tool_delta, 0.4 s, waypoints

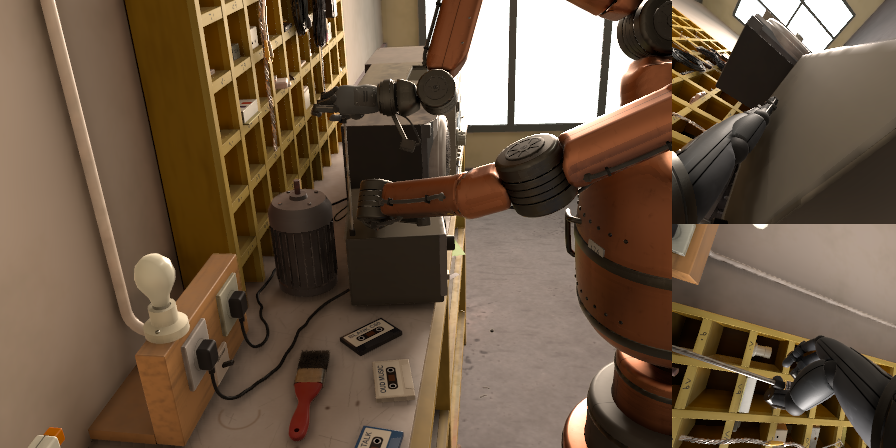R -54 358 1248, -67 39 63, -74 -42 -53, 9, tips 16 26 89, 15 58 92, 6 37 62, -8 34 56. L 40 621 1260, -1 95 32, 2 32 -95, 22, tips 47 -87 62, 23 -118 84, 5 -126 88, -14 -119 85. Camera 1558, -4 42 91, 100 9 0

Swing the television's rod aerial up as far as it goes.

R453458474501500500504t499496501i500500500m500500499r500500500 L503517472495501499494t500500500i498500500m498511510r499499498
